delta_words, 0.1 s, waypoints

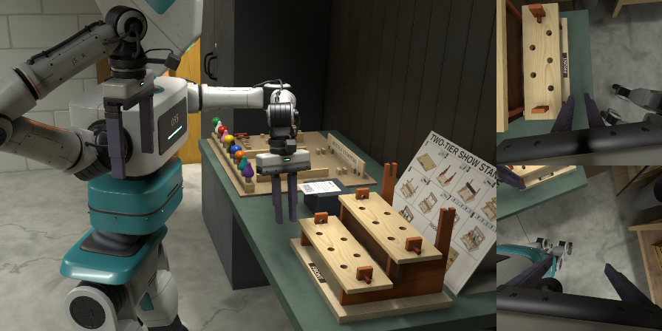R -216 415 1056, 0 100 0, -23 0 -97, 128. L 108 664 1305, 8 98 -20, -94 1 -34, 26. Base. Camera 786, 1 37 93, 100 -2 0

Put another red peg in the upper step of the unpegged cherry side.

R right 1 tipaway 0 L right 6 down 4 away 76 ccw 3 B500500500
